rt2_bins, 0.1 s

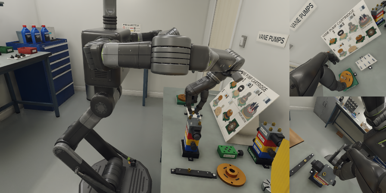R 394 -255 206, -1 0 -100, -99 -12 1, 0, tips 15 37 124, 16 56 125, 7 45 63, -10 42 56, -22 41 51. L 414 189 247, 0 0 -100, -100 2 0, 72, tips 15 -3 125, 23 -90 126, 6 -91 126, -10 -40 66, -22 -39 59. Base. Camera 245 -865 530, -7 91 -41, 99 9 4

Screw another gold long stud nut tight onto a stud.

0 134 133 125 128 128 147 254 128 128 128 128 128 128 128 128 128 128 128 128 128 128 128 128 128 128 128 128 128 62 128 128 128 128 128 128 128 128 128 128 128 128 128 128 128 128 128 128
